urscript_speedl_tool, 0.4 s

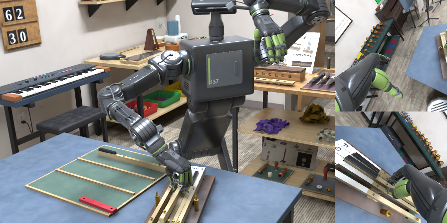R 3 679 1249, -2 100 -5, 97 0 -25, 8, tips 15 34 125, 21 56 126, 4 56 125, -10 40 66, -22 39 60. L 313 305 1449, 0 100 0, -31 0 95, 96, tips 15 12 123, 21 -106 124, 4 -106 125, -13 -107 122, -28 -104 102. Base. Camera 1556, -2 32 95, 100 5 0

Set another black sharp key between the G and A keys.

speedl(in_tool([0.000, -0.002, 0.002, 0.00, -0.10, 0.00]), a=5) # right
rq_move(255) # right
set_thumb([0.000, 0.000, 0.000]) # right
set_index([0.000, 0.000, 0.000]) # right
set_middle([0.000, 0.000, 0.000]) # right
set_ring([0.000, 0.000, 0.000]) # right
set_little([0.000, 0.000, 0.000]) # right
speedl(in_tool([0.000, 0.000, 0.000, 0.00, 0.00, 0.00]), a=5) # left
rq_move(0) # left
set_thumb([0.000, 0.000, 0.000]) # left
set_index([0.000, 0.000, 0.000]) # left
set_middle([0.000, 0.000, 0.000]) # left
set_ring([0.000, 0.000, 0.000]) # left
set_little([0.000, 0.000, 0.000]) # left
set_base([0.000, 0.000, 0.000])
